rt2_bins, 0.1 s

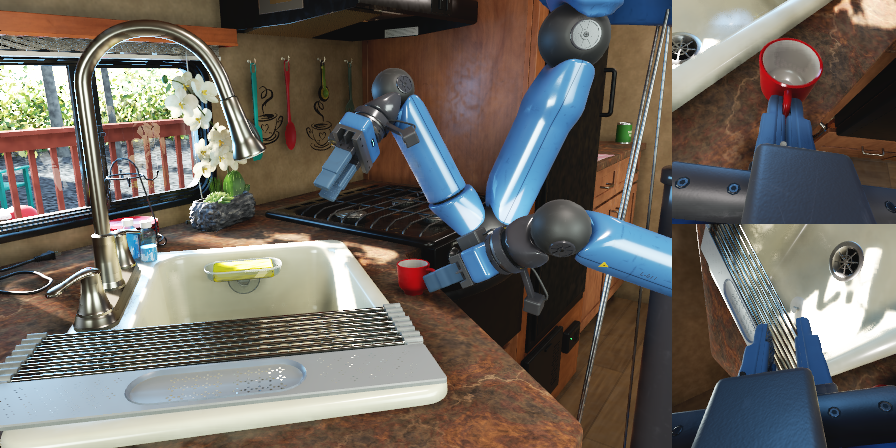R 424 -480 178, 73 -8 -68, -67 -28 -69, 22. L 355 -315 31, -4 -85 -53, -100 5 -1, 5. Camera 1082 91 339, -74 -62 -25, -64 77 -2

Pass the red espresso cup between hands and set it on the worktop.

0 128 128 128 128 128 128 194 128 128 128 128 128 128 179
